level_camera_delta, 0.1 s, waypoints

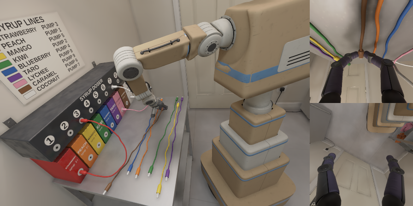R 696 324 954, 0 100 0, -97 0 -25, 126, tips 0 -74 146, 0 74 147. L -80 582 751, 20 81 55, -94 0 35, 9, tips 0 13 145, 0 -13 146. Base. Camera 609, -13 57 81, 98 22 0

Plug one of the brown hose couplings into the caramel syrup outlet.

R500500500500500500500 L503492499500500500491t500474485i500537477
